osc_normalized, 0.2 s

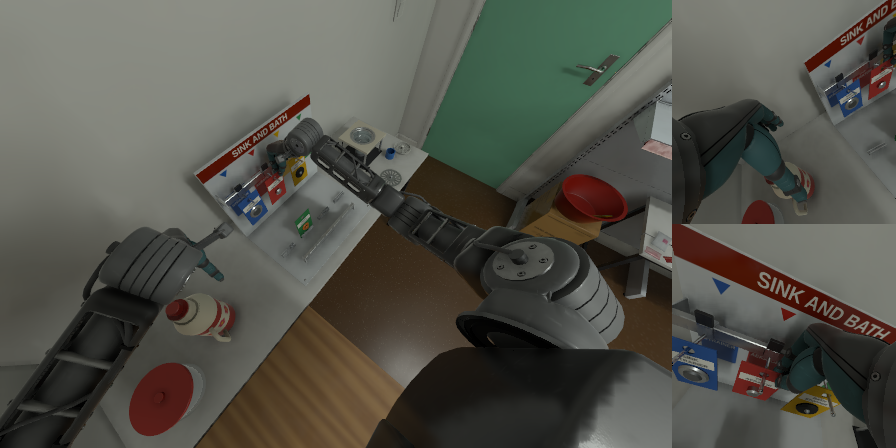R 676 -342 287, 9 18 -98, 99 -14 7, 0, tips 14 36 125, 24 49 125, 6 52 126, -10 43 56. L 522 -1 421, 0 0 -100, -100 0 0, 96, tips 15 12 123, 21 -106 124, 4 -106 125, -13 -107 122. Camera 200 -51 872, 29 -37 -88, -79 -61 0

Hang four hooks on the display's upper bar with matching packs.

[0.001, -0.009, 0.051, -0.002, -0.020, 0.000, 0.68, 0.002, -0.052, -0.004, 0.004, 0.073, 0.000, 0.000, 0.060, 0.002, 0.000, -0.001, 0.009, 0.000, 0.000, 0.000, 0.000, 0.000, 0.000, -1.00, 0.000, 0.000, 0.000, 0.000, 0.000, 0.000, 0.000, 0.000, 0.000, 0.000, 0.000, 0.000]
